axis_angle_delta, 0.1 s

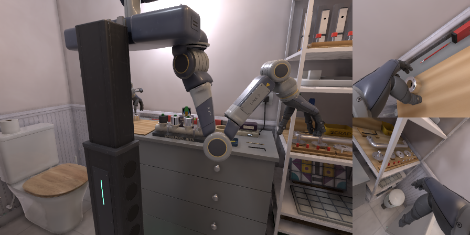R 209 -564 188, 0 1 -100, 50 -87 -1, 96, tips 15 -12 123, 21 106 124, 4 106 125, -13 107 122, -28 104 102. L 586 481 102, 0 -1 -100, -99 -16 0, 77, tips 15 -1 125, 24 -93 126, 7 -92 126, -10 -40 66, -21 -39 59. Base. Camera -524 -485 388, 85 47 -24, 48 -88 -1

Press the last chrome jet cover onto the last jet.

right position: 0.0 0.0 0.0
left position: 1.2 3.2 -1.6; rotation: 0.10 -0.04 0.99 5.5; gripper: 7.7; thumb: 0.0 0.0 0.0; index: 0.0 0.0 0.0; middle: 0.0 0.0 0.0; ring: 0.0 0.0 0.0; little: 0.1 0.0 0.0
base: 0.0 0.0 0.0
